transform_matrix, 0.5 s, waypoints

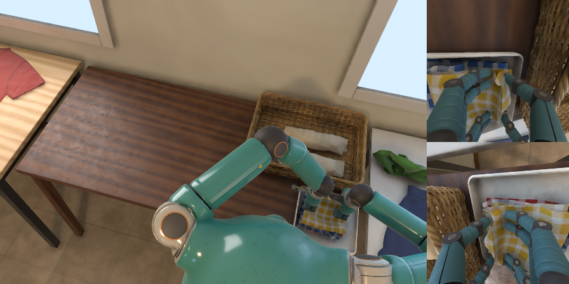R 413 -261 807, 31 2 -95, -95 1 -31, 24, tips 0 -21 145, 12 20 147, -12 20 146. L 416 -151 808, 31 -3 -95, 95 -3 31, 24, tips 0 21 146, 12 -20 147, -12 -20 147. Base. Camera -293 60 2050, 57 14 -81, 25 -97 2
right matrix: -0.004 -0.952 0.305 0.413 -1.000 0.012 0.024 -0.261 -0.026 -0.305 -0.952 0.807; gripper: 0.024; thumb: 0.000 -0.021 0.145; index: 0.012 0.020 0.147; middle: -0.012 0.020 0.146
left matrix: 0.039 0.951 0.306 0.416 0.999 -0.033 -0.026 -0.151 -0.014 0.306 -0.952 0.808; gripper: 0.024; thumb: 0.000 0.021 0.146; index: 0.012 -0.020 0.147; middle: -0.012 -0.020 0.147
base: 0.000 0.000 0.000

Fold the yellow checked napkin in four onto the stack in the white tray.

right matrix: -0.004 -0.950 0.313 0.417 -1.000 0.012 0.024 -0.261 -0.027 -0.313 -0.949 0.815; gripper: 0.025; middle: -0.012 0.020 0.147
left matrix: 0.040 0.949 0.313 0.420 0.999 -0.033 -0.027 -0.151 -0.015 0.314 -0.949 0.817
base: 0.000 0.001 0.000
